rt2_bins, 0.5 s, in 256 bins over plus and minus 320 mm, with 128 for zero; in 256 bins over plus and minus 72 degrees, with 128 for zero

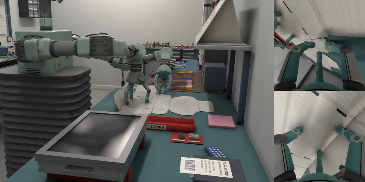R 491 -14 17, -1 0 -100, -100 -1 1, 99, tips 0 -58 147, 50 29 146, -49 29 146. L 610 165 32, 1 -63 -78, -1 78 -63, 30, tips 0 26 148, 19 -11 147, -18 -10 146. Base. Camera 754 -1369 404, -18 95 -24, 98 19 1

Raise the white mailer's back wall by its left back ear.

0 128 128 128 128 128 128 62 128 128 128 128 128 128 128 128 128 128 118 143 143 128 128 209 128 127 127 128 128 128 128 128 128 128 128 128
